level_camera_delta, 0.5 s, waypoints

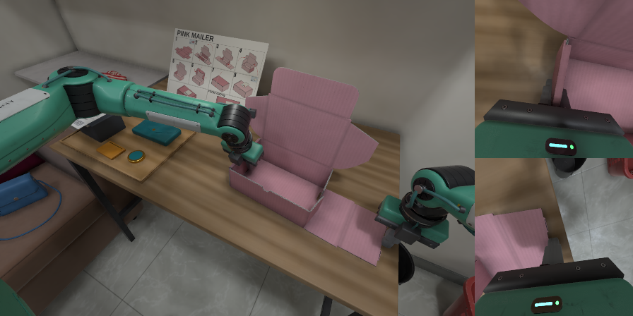R 358 511 237, 0 100 0, 81 0 -58, 0. L 32 502 483, 19 94 27, 82 0 -57, 10. Base. Camera 523, 0 70 71, 100 0 0

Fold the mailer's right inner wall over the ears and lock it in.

R496487504503499504500 L502518500501500498498 B500500500
